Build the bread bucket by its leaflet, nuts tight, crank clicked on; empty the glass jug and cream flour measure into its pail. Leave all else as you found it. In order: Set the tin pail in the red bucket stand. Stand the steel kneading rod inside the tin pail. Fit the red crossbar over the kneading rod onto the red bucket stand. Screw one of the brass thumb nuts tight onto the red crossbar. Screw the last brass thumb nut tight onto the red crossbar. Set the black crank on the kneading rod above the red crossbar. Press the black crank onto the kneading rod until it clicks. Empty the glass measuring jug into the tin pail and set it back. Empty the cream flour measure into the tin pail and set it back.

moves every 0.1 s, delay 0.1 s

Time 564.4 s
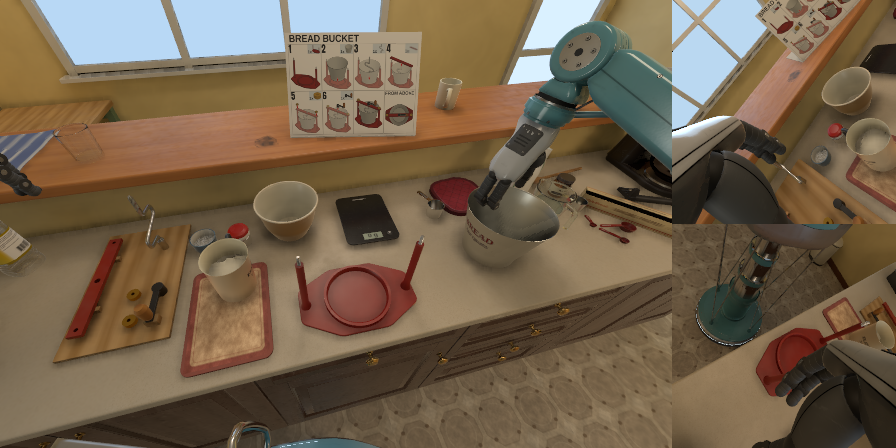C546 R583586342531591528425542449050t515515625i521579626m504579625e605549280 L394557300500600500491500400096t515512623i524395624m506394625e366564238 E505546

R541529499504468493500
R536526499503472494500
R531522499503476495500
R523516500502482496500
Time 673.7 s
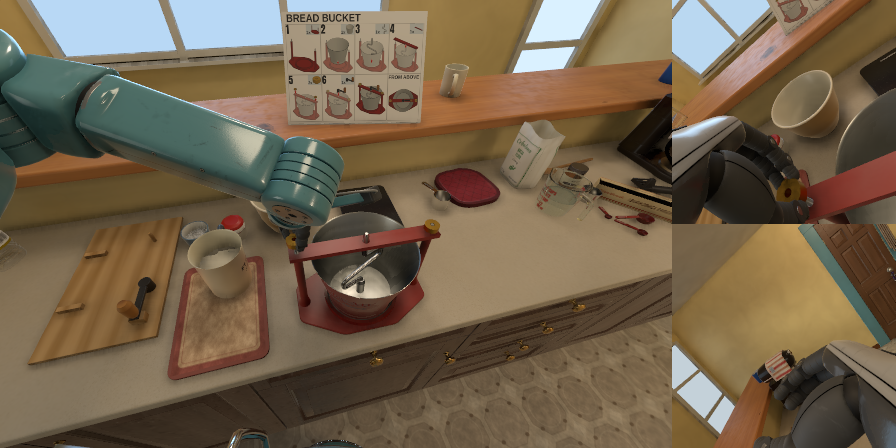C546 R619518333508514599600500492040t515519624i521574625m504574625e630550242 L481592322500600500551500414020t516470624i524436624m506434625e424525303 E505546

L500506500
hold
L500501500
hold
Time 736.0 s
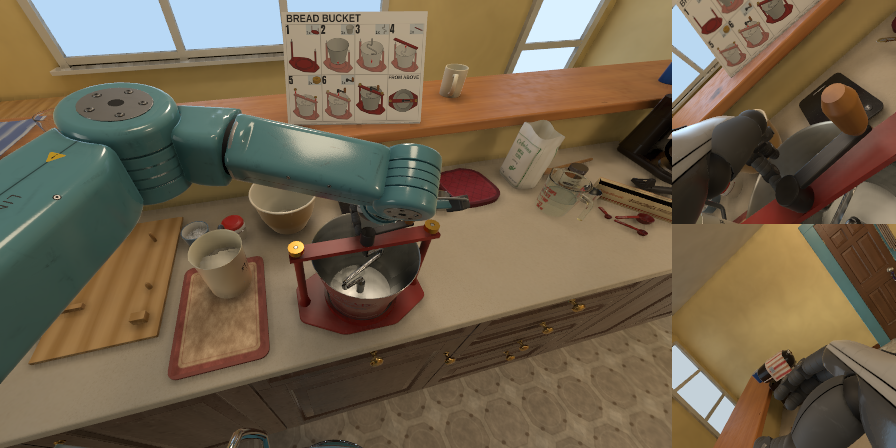C546 R619518333508514599600500492040t515519624i521574625m504574625e630550242 L513596329500600500532500405000t532407583i514394623m505436625e448537305 E505546

L500496500t489556539
Lt489553538
Lt489553538
Lt489553538
Lt489553538
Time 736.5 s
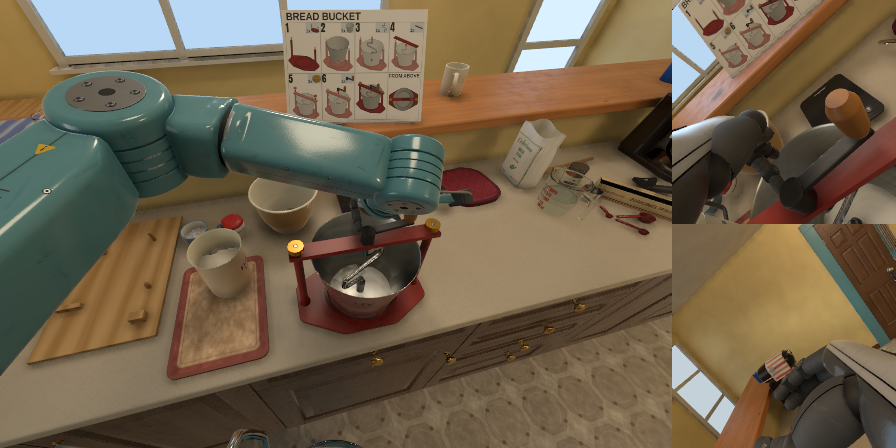C546 R619517332508514599600500492040t515519624i521574625m504574625e630550242 L513594329500600500532500405000t532407583i514394623m505436625e448534305 E505546

Lt489553538
Lt489553538
Lt489553538
Lt489553538
Lt489553538
Lt489553538
Lt489553538
Lt489553538
Lt489553538
Lt489553538
Lt489553538
Lt489553538
Lt489553538
Lt489553538
Lt489553538
Lt489553538
Lt489553538
Lt489553538
Lt489553538
Lt489553538
Lt489553538
Lt489553538
Lt489553538
Lt489553538
Lt489553538
Lt489553538
L500501500t489553538
L500503500t489553538
L500505500t489553538
L500505499t489553538
L501503500t489553538
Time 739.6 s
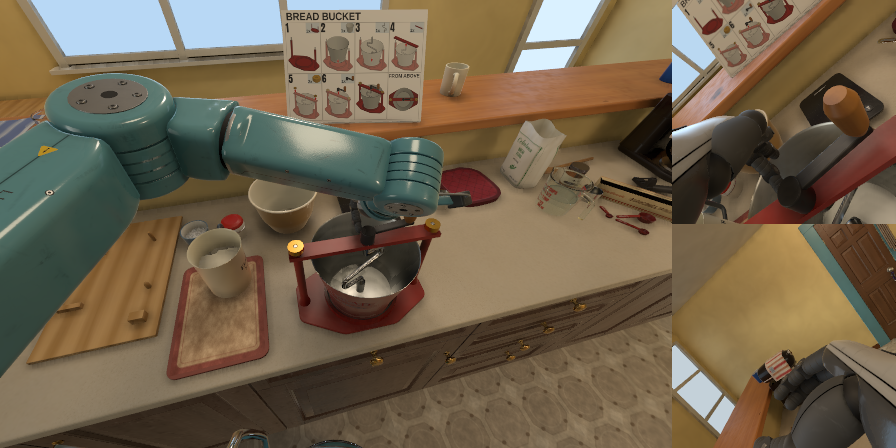C546 R619517332508514599600500492040t515519624i521574625m504574625e630550242 L513595329500600500532500405000t532407583i514394623m505437625e448535305 E505546

L501501500t489553538
Lt489553538
Lt489553538
Lt489553538
Lt489553538
Lt489553538
Lt489553538
Lt492549537i504501501m499500500
Lt490558539i503507503m500497500
L500499500t492562538i505519505m500492500
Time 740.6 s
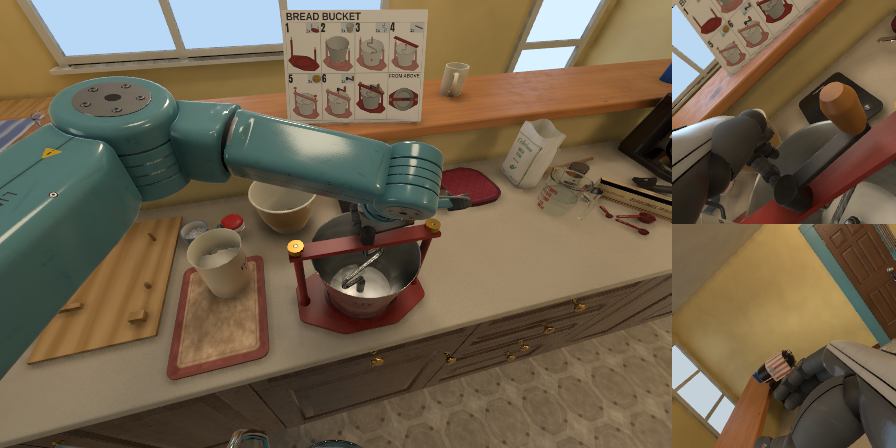C546 R619517332508514599600500492040t515519624i521574625m504574625e630550242 L513595329500600500532500405000t532407583i514394623m505436625e449536305 E505546

Lt492575538i505525505m500490500
Lt490575538i504519504
Lt491573539i503513502m500495500
Lt492574541
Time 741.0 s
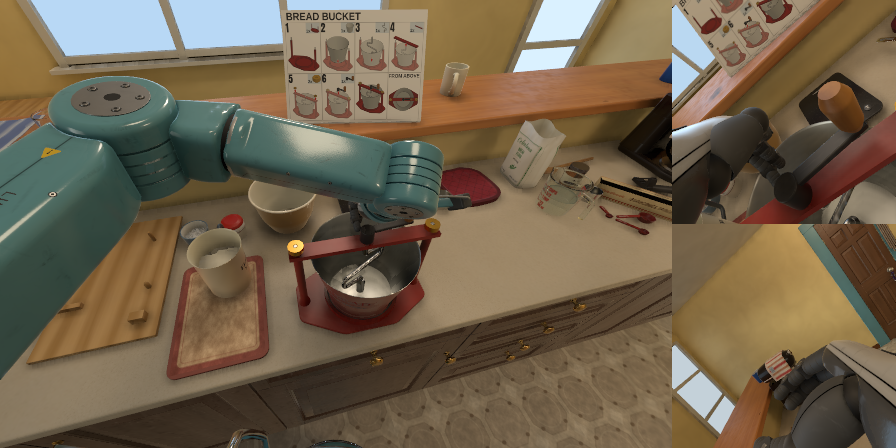C546 R619517332508514599600500492040t515519624i521574625m504574625e630550242 L513595329500600500532500405000t532408581i515410627m504428625e449535305 E505546

Lt491572541
Lt492571541i503508502
Lt491570540
Lt493573541
Lt492574541i503508501m500499500
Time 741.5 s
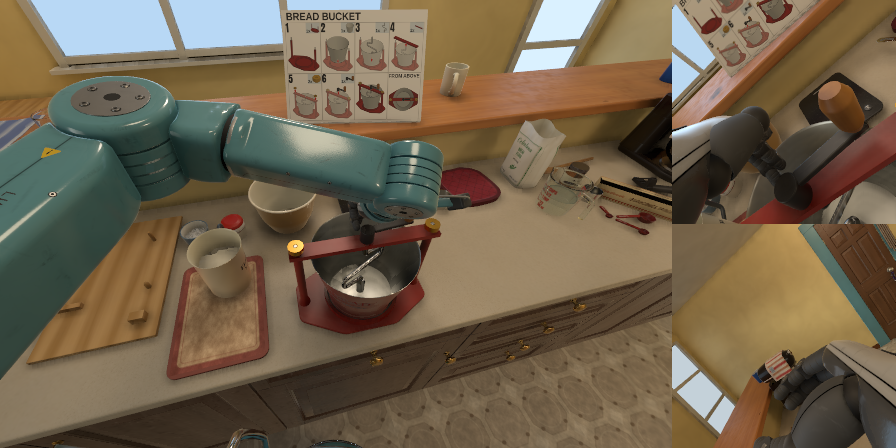C546 R619517332508514599600500492040t515519624i521574625m504574625e630550242 L513595329500600500532500405000t532408580i514410628m504427625e449535305 E505546

Lt492574541i503507501
Lt489575541
Lt493573541i503506501
Lt490575541
Lt491571541
Lt490574541
Lt492571541
Lt492572541
Lt491574541
Lt493573541
Lt491573541
Lt493573541
Lt493573541
Lt490574541
Lt493572541
Lt490575541
Lt490575541
Lt489576541
Lt492570541
Lt492571541
Lt492574542
Lt491573541
Lt493570541
Lt492573542
Lt492572541
Lt490576541i503506501
Lt491570541
Lt492571541
Lt492574542
Lt491573541
Lt493570541
Lt492573542
Lt492572541
Lt492571542i503506501
Lt490574541
Lt492571541
Lt491573541
Lt493572541
Lt491572541
Lt493573541
Lt492574542
Lt493572541
Lt493574542
Lt490573541
Lt491572541
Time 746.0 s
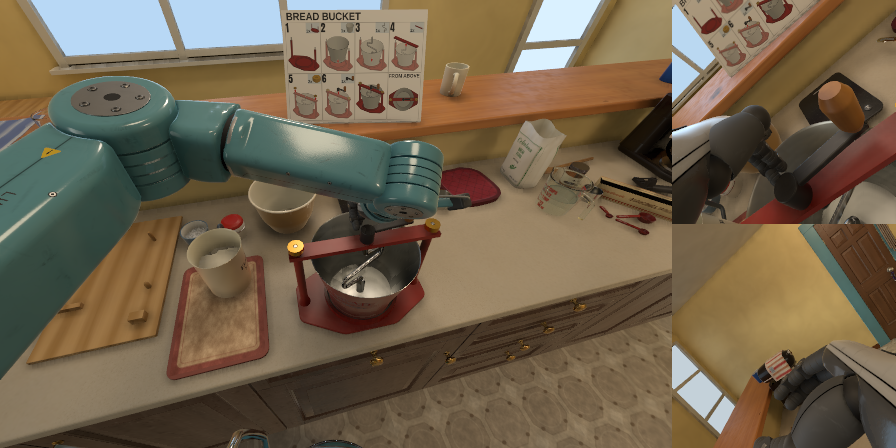C546 R619517332508514599600500492040t515519624i521574625m504574625e630550242 L513595329500600500532500405000t532408579i514414628m504425625e449535305 E505546

Lt492570541
Lt493573542
Lt490574542
Lt490575542
Lt491570541
Lt492571541
Lt491573542
Lt493572542
Lt493573542
Lt490574542
Lt490574542
Lt491570541
Lt492571541m501500500
Lt491573542
Lt493572542
Lt493573542
Lt490574542
Lt490574542
Lt491570542
Lt492571541
Lt491573542
Lt493572542
Lt493573542
Lt490574542
Lt490574542
Lt491570542
Lt492571542
Lt491573542
Lt493572542
Lt493573542
Lt490574542
Lt490574542
Lt491570542
Lt492571542
Lt491573542
Lt493572542
Lt493573542
Lt490573542
Lt490574542
Lt491570542
Lt492571542
Lt491573542m500499500
Lt493572542
Lt493573542
Lt490573542
Lt490574542
Lt491570542m500501500
Lt492571542
Lt491573542
Lt493572542m501500500
Lt493573542
Lt490573542
Lt490574542
Lt491570542
Lt492571542
Lt491573542
Lt493572542
Lt493573542
Lt490573542
L500499500t490574542
L500493500t491569542
L500486500t492571542m501500500
L500481500t491573542
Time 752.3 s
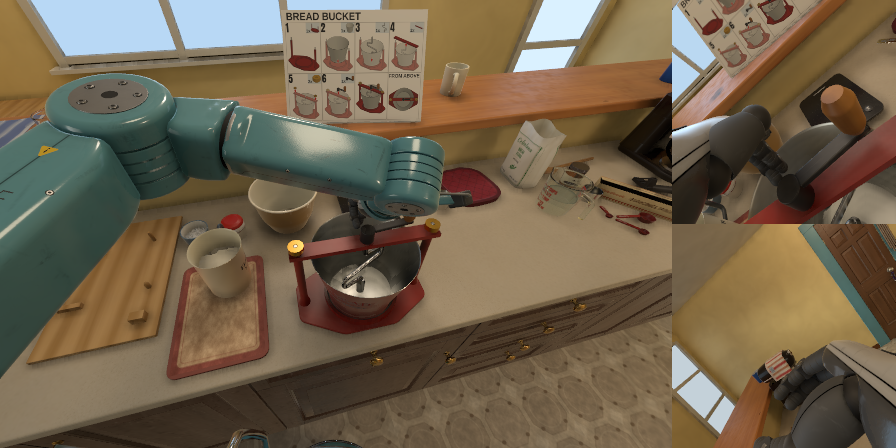C546 R619517332508514599600500492040t515519624i521574625m504574625e630550242 L513592329500600500532500405000t532408578i514415628m504425625e448534305 E505546

L500480500t493572542
L500481500t493573542
L500485500t490573542
L500491500t490574542
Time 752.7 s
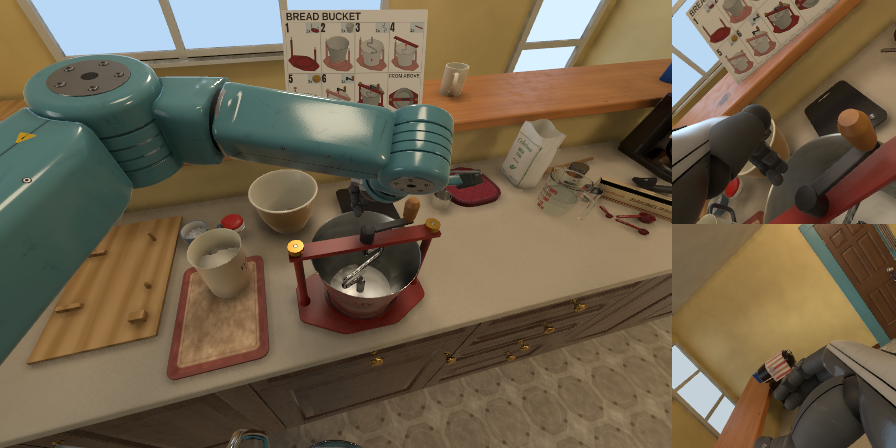C546 R619517332508514599600500492040t515519624i521574625m504574625e630550242 L513585329500600500532500405000t532408578i514415628m504425625e448530305 E505546

Lt491569542
Lt492571542
Lt491573542
Lt493572542
Lt493573542
Lt490573542
Lt490574542
Lt495563541
Lt513555539i504491499m501496501
Lt532544532i505468490m500474503
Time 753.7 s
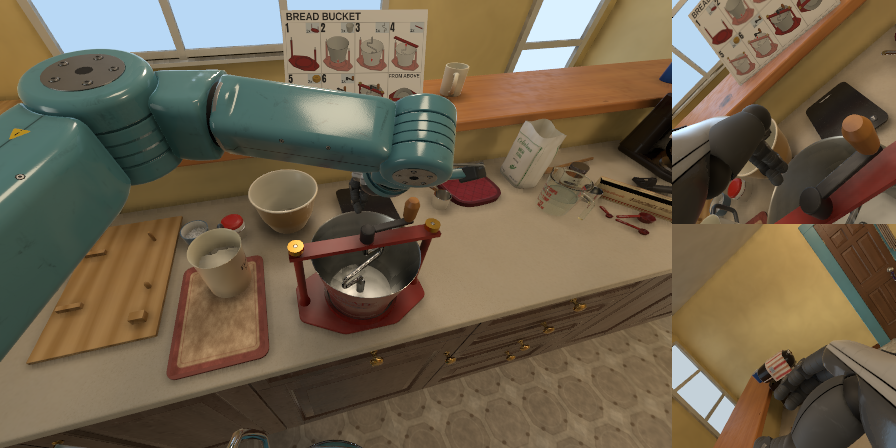C546 R619517332508514599600500492040t515519624i521574625m504574625e630550242 L513584329500600500532500405000t538409578i516414628m504425625e448530304 E505546

Lt536525519i504450477m500440492
Lt511483487i501451470m499436483
Lt498458468i503470478m500449476
Lt487463474i504488488
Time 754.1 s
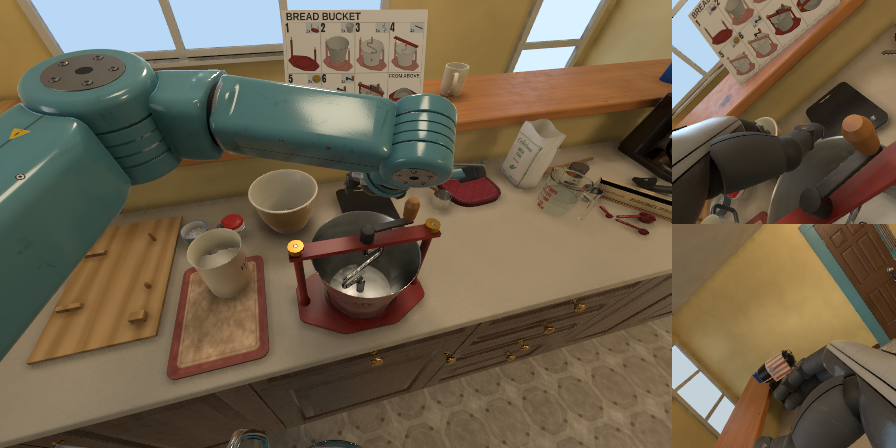C546 R619517332508514599600500492040t515519624i521574625m504574625e630550242 L513584329500600500532500405048t574427593i519364605m504364617e448530304 E505546

Li504496495m500489490
Lt491490494i503497497m500496495
Lt496497500i502500500
Lt511511508i501506506m500502502
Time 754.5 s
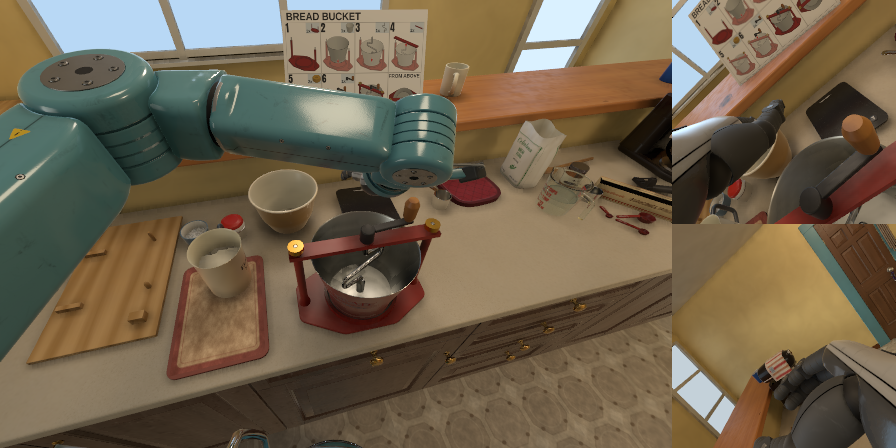C546 R619517332508514599600500492040t515519624i521574625m504574625e630550242 L513584329500600500532500405030t559398573i524358599m504347603e448530304 E505546

Lt519540527i500518516m501515512
Lt505571543i499523518m502530520
Lt466591543i499523515m502536519
Lt444577528i500520510m501532511
